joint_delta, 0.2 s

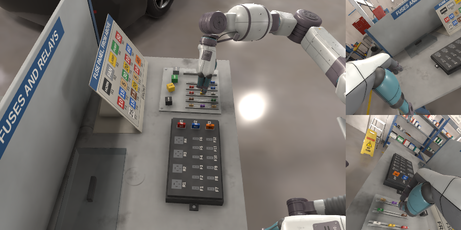R joints 111 81 -63 105 124 -75 -52, 632 -397 91, 3 10 -99, 26 96 10, 0, tips 22 47 152, 25 68 154, 9 56 78. L joints 151 70 -67 136 -84 101 -114, 501 247 288, 0 0 -100, -100 0 0, 119, tips 22 14 152, 30 -130 154, 6 -130 154. Torso joints 279. Camera 740 411 905, 1 -63 -77, -100 -4 1

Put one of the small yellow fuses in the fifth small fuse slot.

R541468476525482515560500t501505498i501494498m500499501 L500500500499500500499500
